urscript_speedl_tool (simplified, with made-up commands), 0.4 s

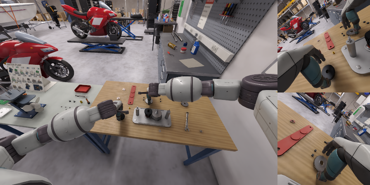R 96 633 563, 1 100 0, 10 0 100, 77, tips 21 9 153, 34 107 154, 9 107 155. L -148 618 400, 0 100 1, 6 1 -100, 73, tips 21 -11 153, 33 -105 154, 9 -105 154. Base. Camera 669, 0 70 72, 100 0 0

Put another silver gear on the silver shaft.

right: speedl(in_tool([0.003, 0.001, 0.037, 0.00, 0.00, 0.00]), a=5)
right: rq_move(89)
right: set_thumb([0.000, 0.000, 0.000])
right: set_index([0.000, 0.000, 0.000])
right: set_middle([0.000, 0.000, 0.000])
left: speedl(in_tool([0.000, 0.000, 0.000, 0.00, 0.00, 0.00]), a=5)
left: rq_move(98)
left: set_thumb([0.000, 0.000, 0.000])
left: set_index([0.000, 0.000, 0.000])
left: set_middle([0.000, 0.000, 0.000])
set_base([0.000, 0.000, 0.000])
